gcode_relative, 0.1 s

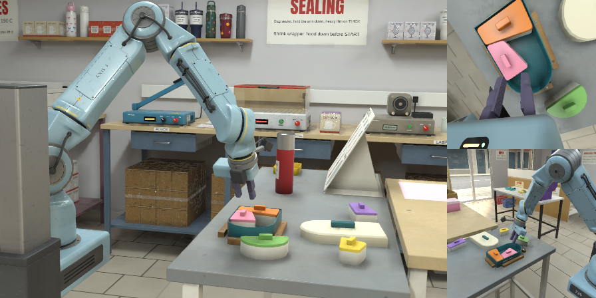R 271 -436 107, 42 -12 -90, -27 -96 0, 27. Camera -1033 -682 410, 96 23 -15, 24 -97 2

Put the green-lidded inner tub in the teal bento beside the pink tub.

G91 G1 X-8.7 Y-3.9 Z0.8 A0.2 B0.0 C-4.4 S26.7
